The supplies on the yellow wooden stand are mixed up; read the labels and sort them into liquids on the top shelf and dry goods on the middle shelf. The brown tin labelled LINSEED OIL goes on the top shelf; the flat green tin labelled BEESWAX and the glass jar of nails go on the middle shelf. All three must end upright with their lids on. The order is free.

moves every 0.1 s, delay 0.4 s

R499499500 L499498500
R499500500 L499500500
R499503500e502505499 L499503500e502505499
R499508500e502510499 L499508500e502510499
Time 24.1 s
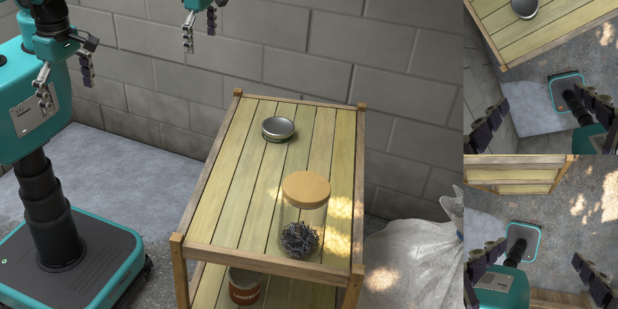C539 R412640475500600500457500410116e324536516 L479649564500600500457500410116e388541590

R499514500e501516499 L499513500e501517500
R499519501e501522499 L499519500e501522500
R499524501e502526499 L498524501e502526499
R499529501e503528498 L498530501e503529499
R498532500e504529498 L499532501e504530499
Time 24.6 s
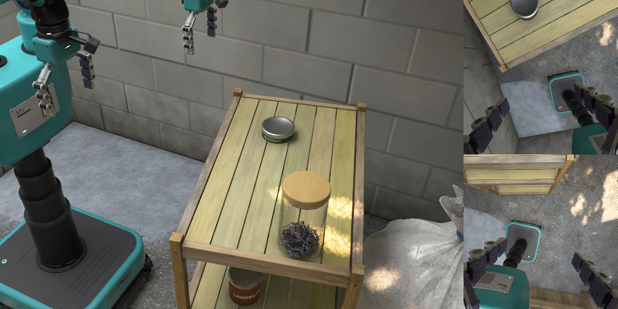C539 R412641475500600500457500410116e325537515 L480650564500600500457500410116e388542590

R499532500e504529498 L499531500e504530499
R499529500e503529498 L499529500e503530499
R499528500e502529499 L499528500e502530499
R498527500e502529499 L499527500e502530499
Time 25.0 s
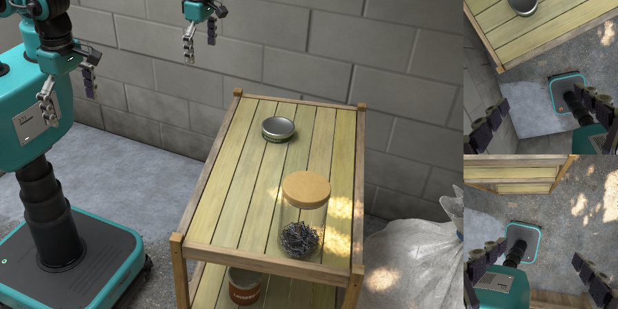C539 R412649475500600500457500410116e325544515 L479658564500600500457500410116e388550590

R498528500e502529499 L499528500e502530499
R499527500e502529499 L499526500e501529499
R499527500e502529499 L499527500e502529499
R499526500e502529499 L499526500e501529500
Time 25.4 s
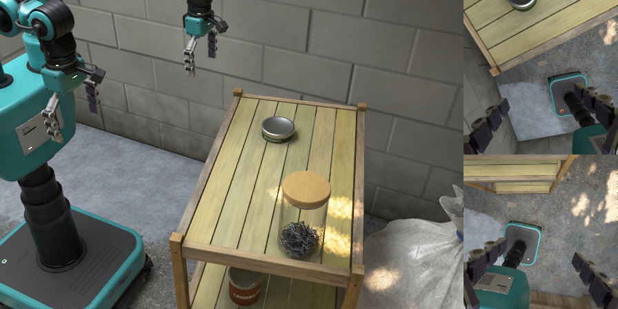C539 R412659475500600500457500410116e325553515 L480668564500600500457500410116e389559590

R499527501e502529499 L499527500e502529499
R499527501e502529499 L499527500e501529500
R499526501e501528499 L499526500e501529500
R499527500e502528499 L499526501e501529500
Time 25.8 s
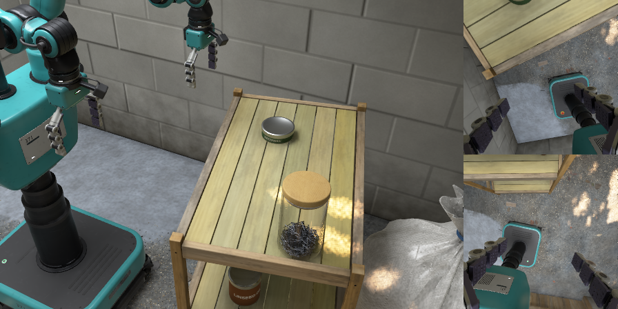C539 R412669475500600500457500410116e325562515 L480677564500600500457500410116e389568590

R499526500e501528499 L499525501e501528500
R499527500e502528499 L498526501e501528500
R499525500e501528499 L499525500e501528500
R499525500e501528500 L499525500e501528499
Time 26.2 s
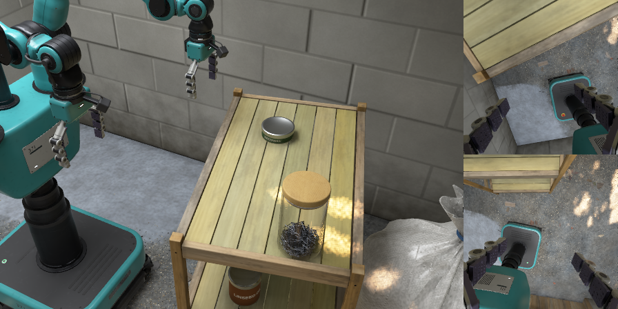C539 R412678475500600500457500410116e325571515 L480686564500600500457500410116e389577590

R499526500e501528499 L499526500e502529499
R499526500e501528499 L499526500e501529499
R499526500e501528499 L499526500e501529499
R499526500e501528499 L499526500e501529499
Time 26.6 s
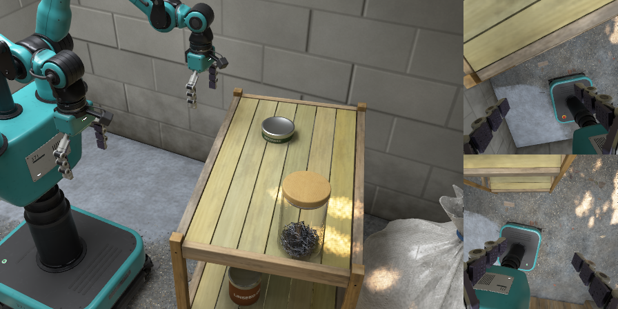C539 R412686475500600500457500410116e326580515 L479695564500600500457500410116e389586590

R499527500e501528499 L499527500e502529499
R499527501e501528499 L499527500e501529499
R499524501e500528500 L499524500e500528500
R499520501e498528501 L499520500e498527500
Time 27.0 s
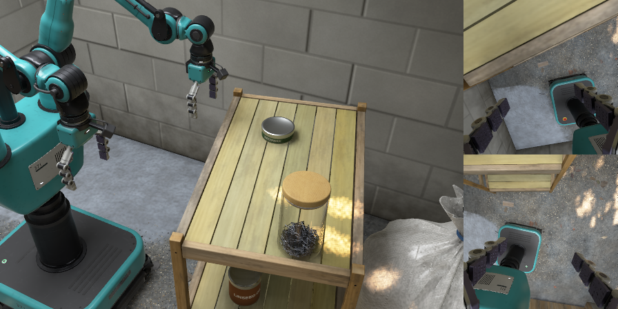C539 R412695475500600500457500410116e325589515 L479704564500600500457500410116e389595590

R499514500e498522501 L499514500e498522500
R499509500e500514500 L499508501e499514500
hold
R499501500
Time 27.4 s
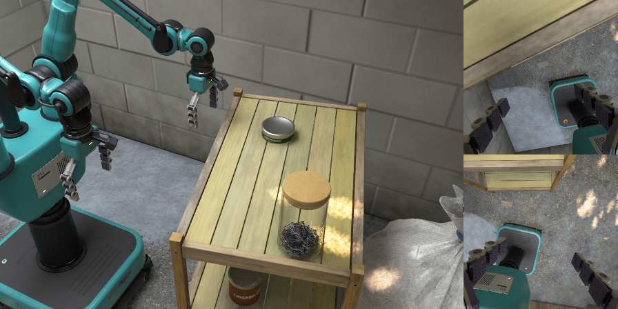C539 R412704475500600500457500410116e325598515 L479713564500600500457500410116e389604590

L499500500
hold
hold
hold
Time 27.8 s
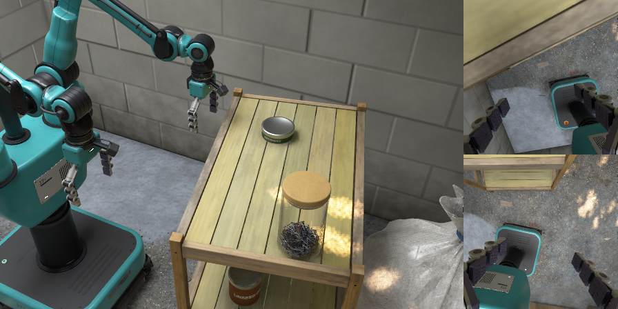C539 R412708475500600500457500410116e325603516 L479716564500600500457500410116e388609590

L501494498499499497500
L504488496497498494500
L509479492495497490500
L513472489494496487500
L519468486493496483500
L524468484492496481500
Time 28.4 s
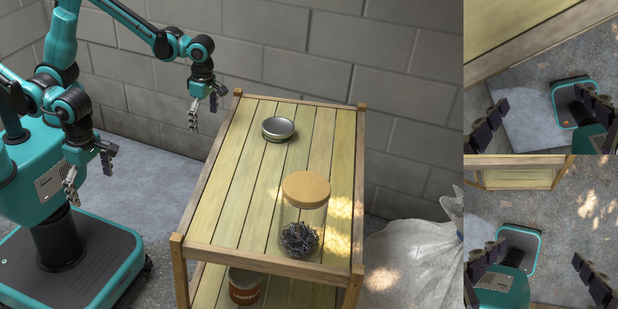C539 R412708475500600500457500410116e325603516 L480717564501600500457500410116e388609590

L530471482491496479500
L534475481491497479500
L537477480491497478500
L539478479491498478500
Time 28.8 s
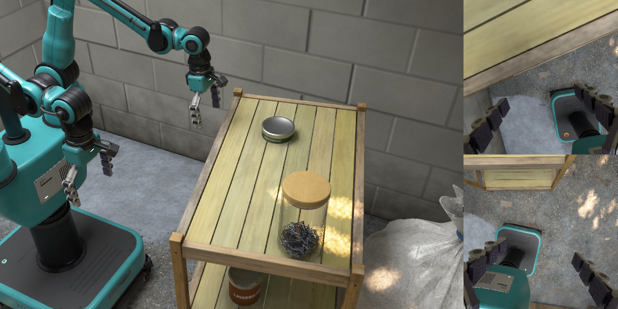C539 R412708475500600500457500410116e325603516 L484709561513599494460500408116e382607592

L540479479491498477500
L540479479492498478500
L538480480492498479500
L535482482493498480500
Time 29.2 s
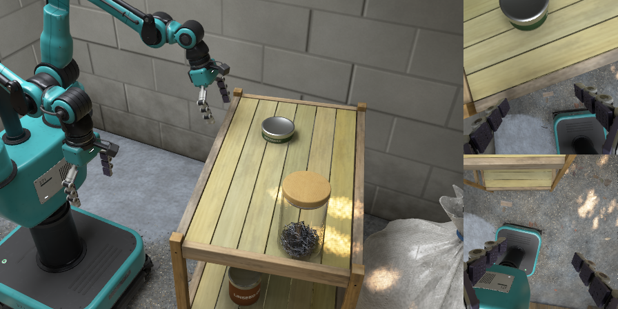C539 R412708475500600500457500410116e325603516 L494701555534593487464500407116e377605592

L528485485494499483500
L521488489496499487500
L512492493
L506495497
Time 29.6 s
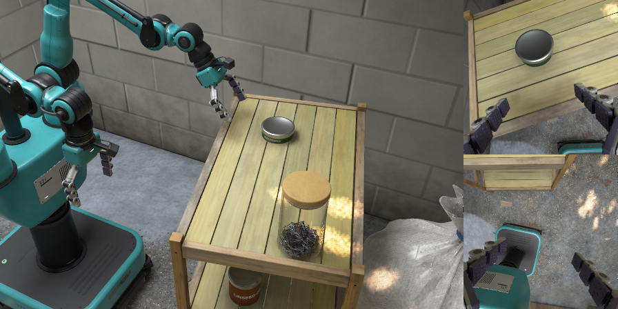C539 R412708475500600500457500410116e325603516 L507695549555581480466500406116e378606592

L502497499499500498500
L500498500
hold
hold
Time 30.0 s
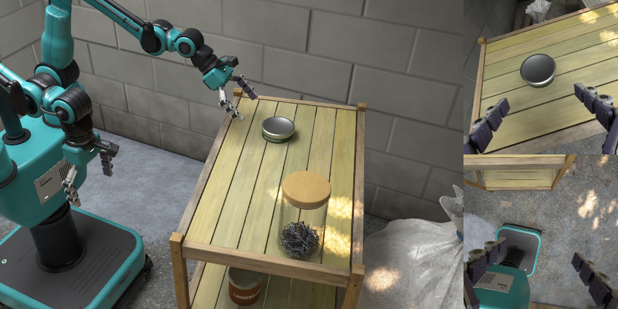C539 R412708475500600500457500410116e325603516 L515691544567571477467500406116e380606591

hold
hold
L498498501
L498497501
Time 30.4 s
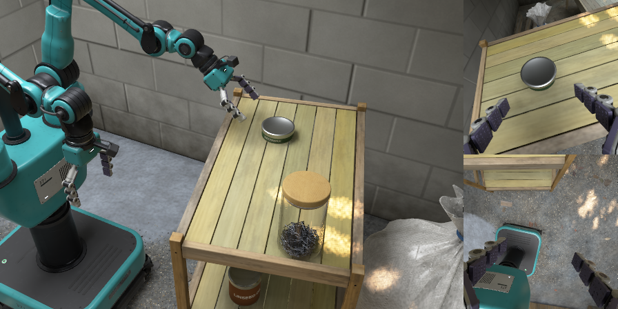C539 R412708475500600500457500410116e325603516 L515691544568569476467500406116e380606591

hold
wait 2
L507503498
L515509495
L528518491
